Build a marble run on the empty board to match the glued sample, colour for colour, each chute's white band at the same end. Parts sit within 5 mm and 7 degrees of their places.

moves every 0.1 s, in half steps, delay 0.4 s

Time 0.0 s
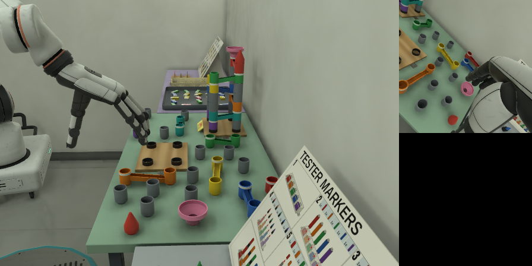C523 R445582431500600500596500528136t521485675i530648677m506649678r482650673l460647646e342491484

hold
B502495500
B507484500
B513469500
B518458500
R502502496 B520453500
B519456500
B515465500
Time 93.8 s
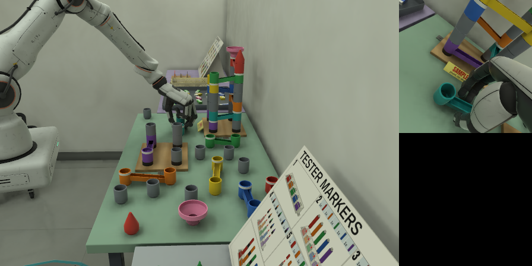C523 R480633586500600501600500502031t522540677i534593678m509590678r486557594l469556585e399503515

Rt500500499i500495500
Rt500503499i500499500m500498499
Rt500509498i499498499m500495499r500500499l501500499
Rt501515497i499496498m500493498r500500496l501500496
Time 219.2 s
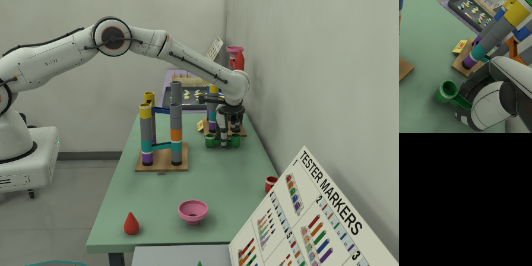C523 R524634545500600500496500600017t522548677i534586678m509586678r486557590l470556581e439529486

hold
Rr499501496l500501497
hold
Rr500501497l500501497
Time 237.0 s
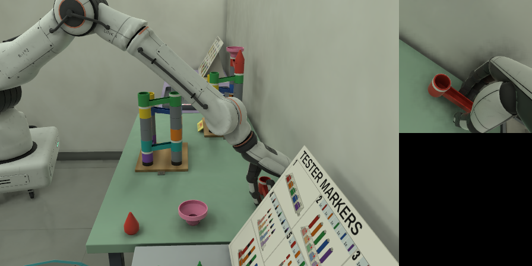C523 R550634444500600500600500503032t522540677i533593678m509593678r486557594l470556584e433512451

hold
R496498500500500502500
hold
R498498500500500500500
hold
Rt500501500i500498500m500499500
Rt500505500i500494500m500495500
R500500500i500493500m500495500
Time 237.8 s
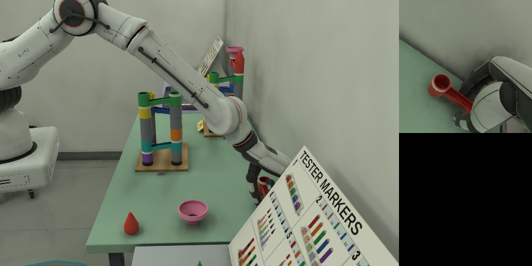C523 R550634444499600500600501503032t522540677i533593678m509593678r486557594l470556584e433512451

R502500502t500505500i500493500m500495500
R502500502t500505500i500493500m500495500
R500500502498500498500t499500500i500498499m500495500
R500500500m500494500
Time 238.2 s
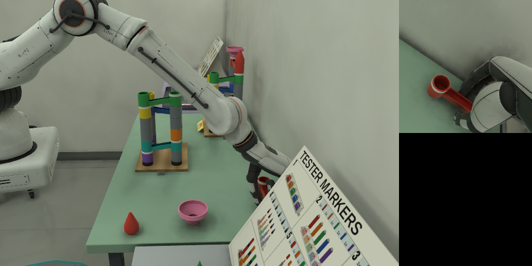C523 R550634444500600500600500503024t522543677i533588679m509589678r486557594l470556584e433512451

R498500500t500507498i500495499m500498499r500500499
Rt501514497i499492499m500497498r500500496l501500497
Rt502519495i499491498m499495497l501501496
Ri498491497r500500496
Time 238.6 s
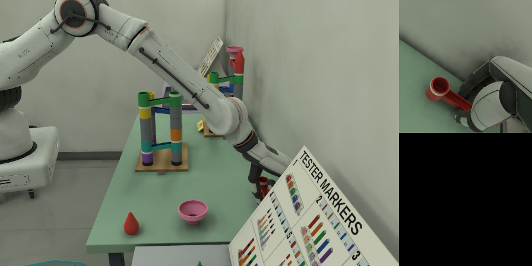C523 R551635445500600499600500503020t521543677i534584678m509584679r486557594l470556584e433512451

Rr500500496l501501496
Rm500494497r500500496
Rr500501496l500501497
R498486500r500501496l500501497
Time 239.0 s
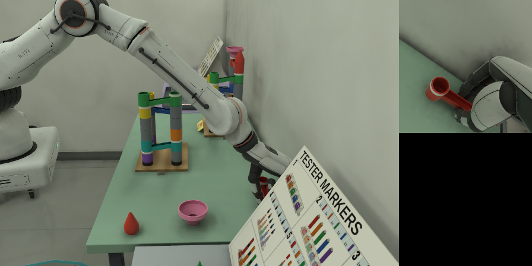C523 R551635444500600499600500503017t521545677i534583679m509584678r486557590l470556581e433512451

R498468500
R491444507r499501496l500501497
R480426520
R469416533500502500500
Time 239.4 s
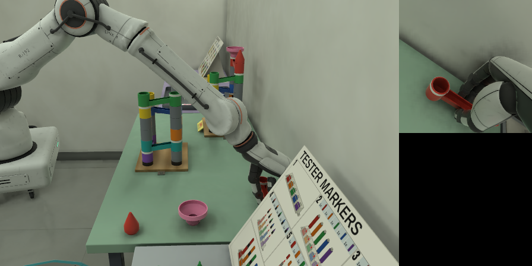C523 R550634444500600499600500503017t521545677i534583679m509584678r486558584l470558576e433512451

R460416542i498490496r500502498l500501498
R453418550
R449420553
R446422557
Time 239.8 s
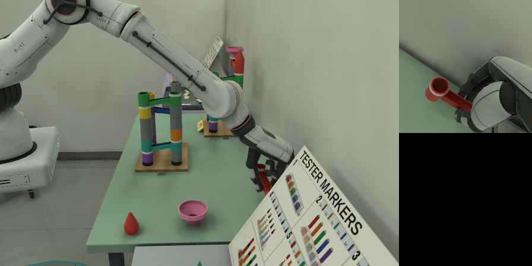C523 R548622447501600499600499503017t521545677i534583679m509584678r486558581l469559574e428505453

R446426559
R444428561
R442432561502502502500
R442434561
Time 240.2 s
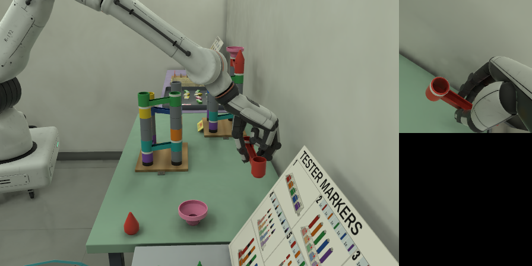C523 R538605458502600499600498502017t521545677i534582678m509584678r486560579l469560572e415492458

R442434565
R439436567
R437440566
R435442566t504517496r499501500
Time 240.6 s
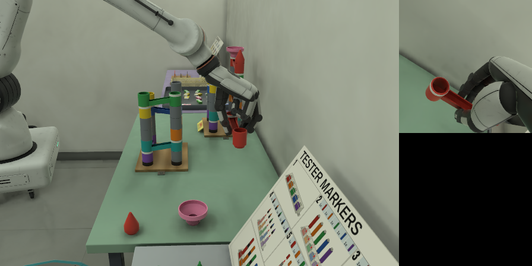C523 R525588473502600500600498501017t521545677i534582678m509584678r486560579l469560572e396481463

R437444566
R437448568
R433452572502502502500
R431454574
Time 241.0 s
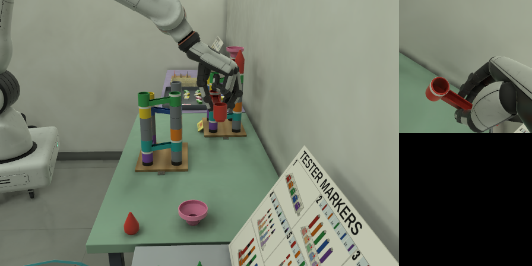C523 R511575487502600500600498501017t521545677i534582678m509584678r486560579l469560572e381476465

R431460572
R433468572
R435480570500500504500
R446496557
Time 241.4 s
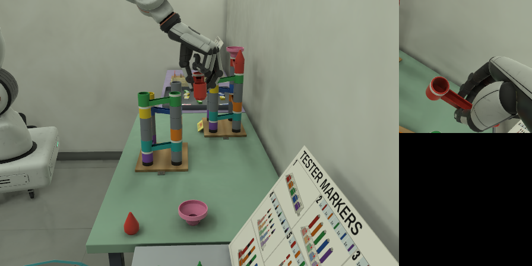C523 R499566501503600500600497500017t522545677i534583678m509584678r485561579l469560572e372474465

R460514542
R475526526
R489526511
R498516502
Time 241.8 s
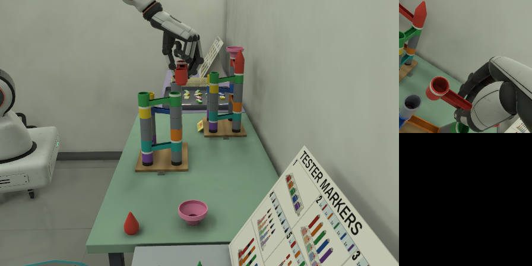C523 R484560517502600500600498499017t522545677i534583678m509584678r485561579l469560572e362474463

Rt503517495i498489497m500495498
hold
hold
hold
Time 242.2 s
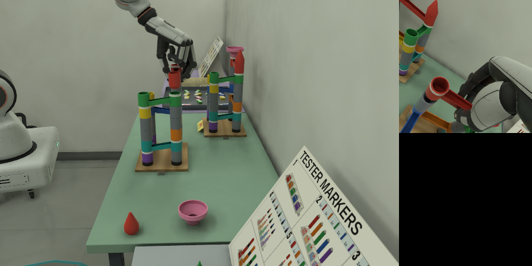C523 R481565521501600500600499500017t522545677i534583678m509584678r485561579l469560572e363474463

hold
hold
R500498496
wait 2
R500500498
R498504498504500500500
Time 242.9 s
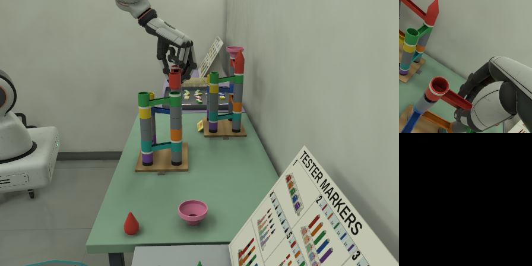C523 R481565521501600500600499500017t522546677i534583679m509585678r485561579l469560572e363474463

R498508496506498501500
R498508496
R498508498
R498506500
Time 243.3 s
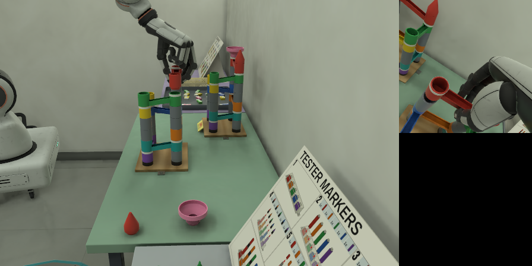C523 R481566521501600501600499500017t522546677i534583679m509585678r485561579l469560572e363474463

R498504500
R498504498
R498506498
R500508498t503516495i498488495m499496498
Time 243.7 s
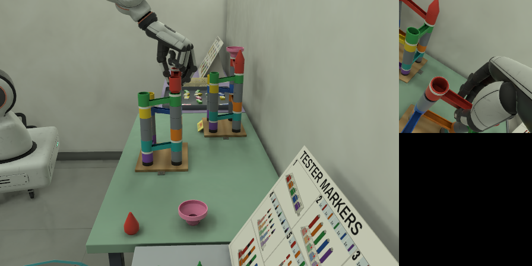C523 R481568521501600503600499501017t522546677i534583679m509585678r485561579l469560572e363474463

R500508498
R500506498
R498502498
R498500498
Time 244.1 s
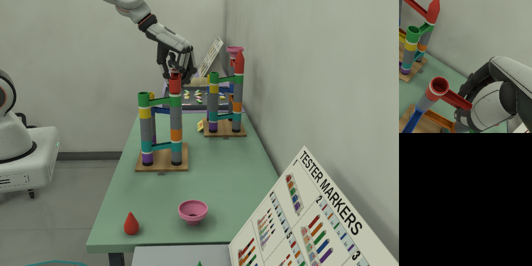C523 R481569521501600503600499501017t522546677i534583679m509585678r485561579l469560572e363474463

hold
hold
Rt501508498i499494498m500498499
R500498498t500499500i500499500m500499500
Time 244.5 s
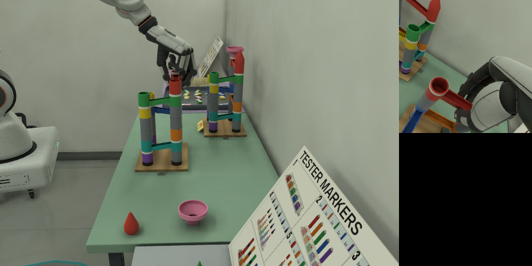C523 R481570521501600503600499501017t522545677i534583678m509585678r485561579l469560572e364474463

Ri500501500m500501500
Rt500499500i500502500m500502500
Rt500499500i500502500m500503500
Rt500498500i500503500m500503500
Rt500495500i500508500m500505500r500500504l501498504
Rt500496500r500499506l500498504
R498498500t500499500i499504500m500503500r501495507l501497508
Rr500498507l500499505
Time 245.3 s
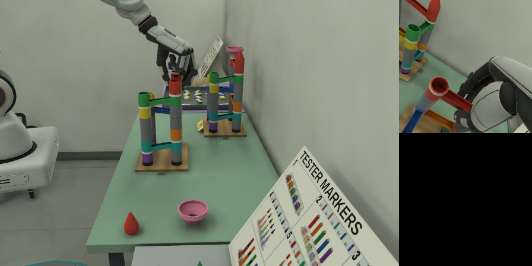C523 R481570521501600503600499501022t521543677i534585678m509587678r485561579l469560572e364474464

Rr500501505l500500504
Rr500501505l501500502
R500492498t500497499i500504499m500504500l501500502
R498474498t500491499i500509499m500509500l501500502
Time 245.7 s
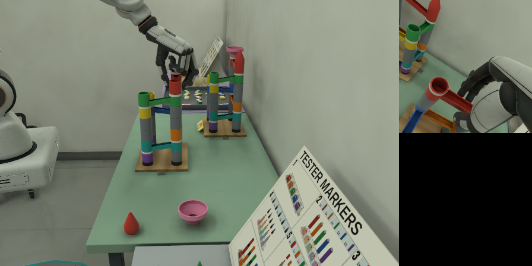C523 R481570521501600503600499501032t521539677i534593678m509592678r486557587l469556579e364474463

R497454492t500486500i500514500m500514500r500499501l500500502
R494438475500498500500t500484500i500515500m500515500r500499501
R490432455500496500500l501499501
R485436430500496500500t500495500i500505500m500505500l501499501
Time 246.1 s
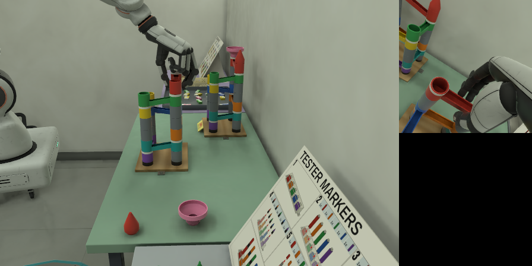C523 R481570521501600503600499501033t521539677i533593678m509593678r486558592l469557582e364474463

R480452412500494502500
R479466402500494502500
R480478398500494500500
R478494395498494500500
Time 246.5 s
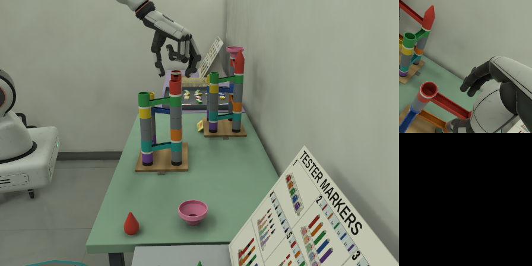C523 R480558516501600503600499502067t521522676i533610678m509611678r486557594l469556584e357474460

R478508397498494502500
R479522400498494502500
R481532400496494502500
R481540404496494502500
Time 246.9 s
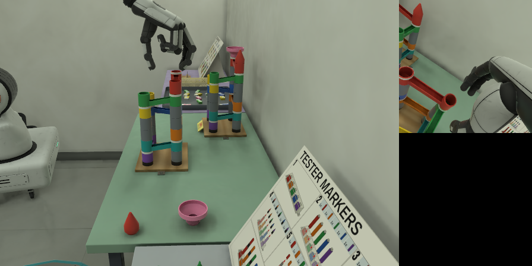C523 R476550495501600504600498507070t521521677i533612678m509612678r486557594l470556584e344475456

R481546408498494502500
R480554410498494500500
R482560412496492500500
R484564418496492502500
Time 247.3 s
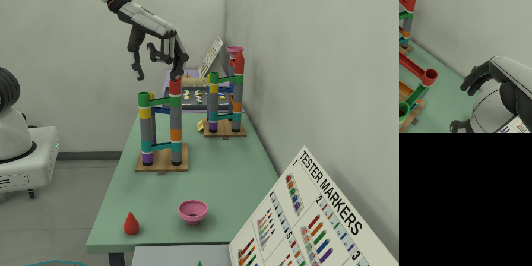C523 R470555471501600503599499512070t521521677i533612678m509612678r486557594l470556584e335477463

R485568422496494502500
R483574424498494500500
R485576428498494500500
R486582432496494500500
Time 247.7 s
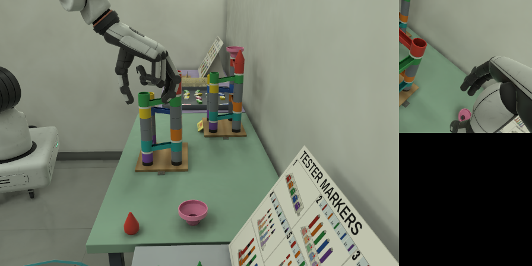C523 R466567451501600503598499518070t521521677i533612678m509612678r486557594l470556584e340476468

R488584437496494500500
R486586440498494502500
R487584445498494502500
R489582451496494500500
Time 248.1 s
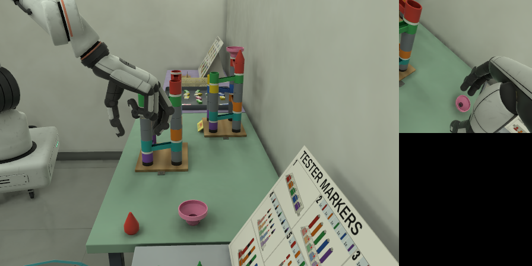C523 R463581437501600503597499522070t521521677i533612678m509612678r486557594l470556584e349475468

R492574459
R493562471496498500500
R496548484
R497534492498498500500
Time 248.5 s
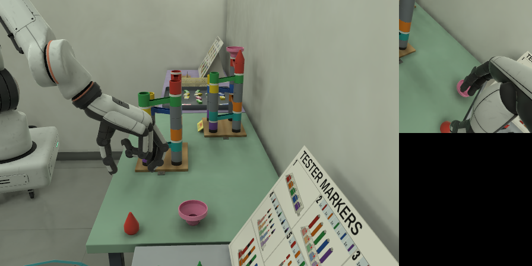C523 R460602422500600502596500528070t521521677i533612678m509612678r486557594l470556584e368474455

R498522498
hold
hold
hold
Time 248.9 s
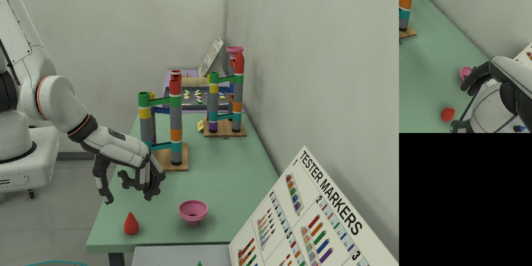C523 R459614417500600501596500529070t521521677i533612678m509612678r486557594l470556584e375476449

hold
hold
hold
R500500502
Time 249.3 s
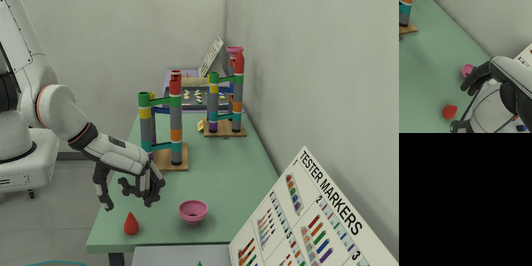C523 R458617416500600501595500530070t521521677i533612678m509612678r486557594l470556584e377476447

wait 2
R500512502t500503500i500499500m500499500
R498528502498500500500t500507500i500495500m500495500
R498542500
R498548500t500505500i500495500m500495500
R498550500t500504500i500495500m500495500
R500546500i500495500m500495500
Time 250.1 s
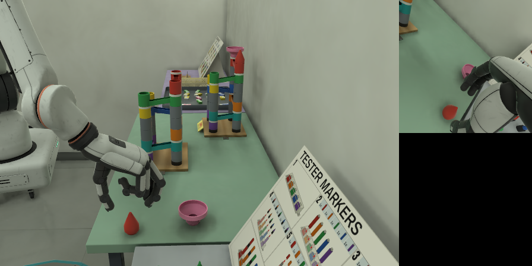C523 R458619417500600500595500530067t521523677i533611678m509611678r486557594l470556584e379477446

R500534500t500503500i500496500m500495500
R498524502t500504500i500496500m500495500
R498516502t500504500i500496500m500495500
R500508500t500504500i500496500m500495500
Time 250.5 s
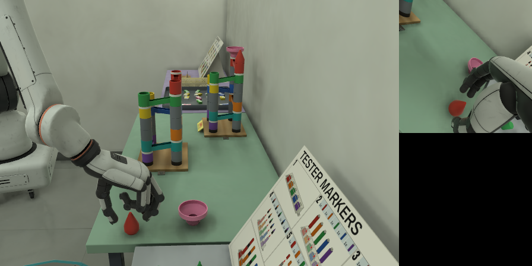C523 R458630416500600500595500530053t521529677i533604678m509604678r486557594l470556584e386481439

R500504500t500504500i500496500m500495500
Rt500504500i500496500m500495500
Rt500504500i500496500m500495500
Rt500505500i500496500m500495500
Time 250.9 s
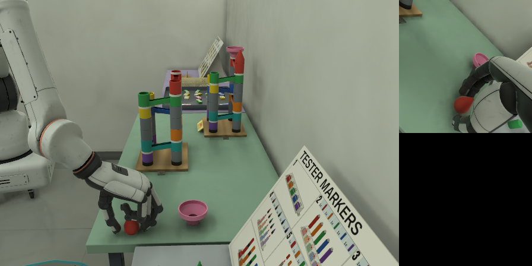C523 R458635416500600500595500530043t521534677i533599678m509598678r486557594l470556584e389482436

Rt499500500i500496500m501500500
Rt500499500i500496500m500501500
Rt500503499i501500500m500498499
Rt501510498i500499499m500495499r500501498l500500499
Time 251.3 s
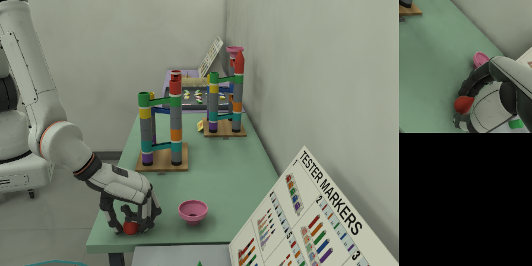C523 R458636416500600500595500530034t522538677i533594678m509592678r486557594l470556584e389482436

Rt501512498i499498499m500495499r500500496l501500496
Rt501511498i499496499m500494498r500500496
Rt501511498i499495499r500500496l501501496
Rr500500496l501501496
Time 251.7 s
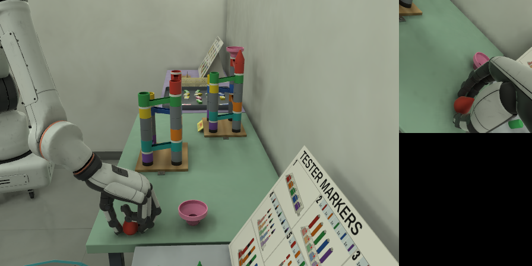C523 R458635416500600500595500530032t521538677i534592678m509591678r486557594l470556584e389482436

Rr500500496
R500496500r500501496l500501497
R500482502m499493498r500501496l500501497
R500464502
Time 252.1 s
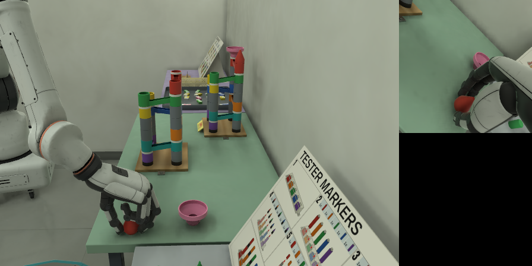C523 R458635416500600500595500530030t522540677i534592678m509591678r486557589l470556580e389482436

R501442512t501512497r499501497l500501497
R504426524t501513497i499494499r499501497
R508418539t501514496i499493498m500493497r499502498l500501498
R511416549500500500500t501515496l500501499
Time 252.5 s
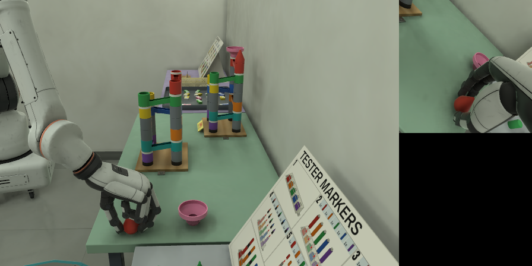C523 R458633417500600500595500530030t522540677i534592678m509591678r487558583l470558575e387481439

R515416558r500502499
R514418562r500502499
R516420564
R516422566
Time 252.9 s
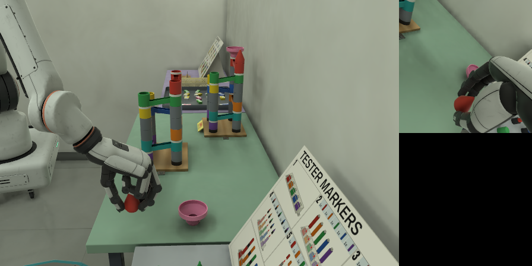C523 R459619421501600499595500530029t522540677i534592678m508590678r486559580l469559573e377476448

R518424568
R518426568
R517426570
R517430572
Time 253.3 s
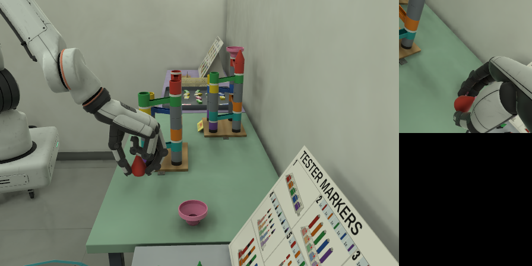C523 R464599436501600498596500530029t522540676i534591678m509590678r486561580l469559572e358474463

R519430574
R521432574
R521432576
R519438578
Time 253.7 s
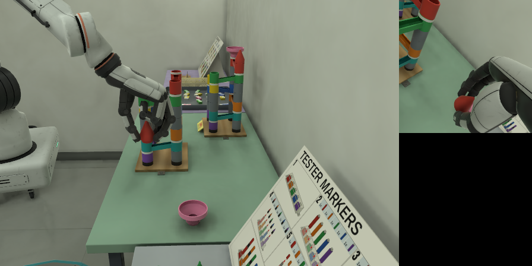C523 R467583451501600498596500529029t522540676i534591678m509590678r486561580l469559572e347475465

R520438582502500498500
R520442580
R522446584
R522452586
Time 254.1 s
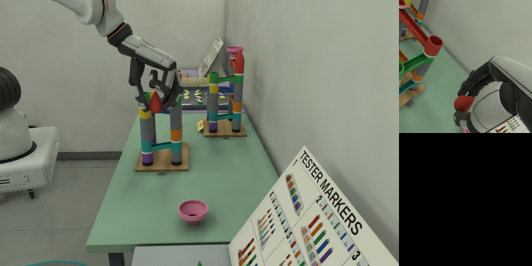C523 R472568468501600498596500530029t522540676i534591678m509590678r486561580l469559572e343475463

R520464582
R519474576
R516496562502498498500
R510516541
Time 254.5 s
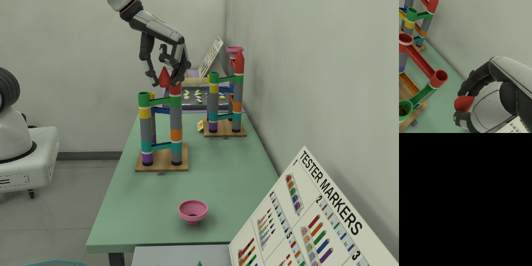C523 R476557484501600498596499529029t522540676i534591678m509590678r486561580l469559572e344475460

R504524520
R501522506
R498514500
R498504498
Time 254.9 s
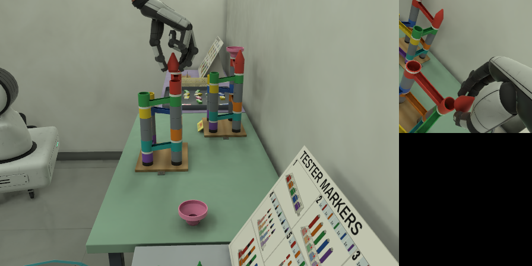C523 R481552501502600498595499530029t522540676i534591678m509590678r486561580l469559572e352474459

hold
hold
hold
hold
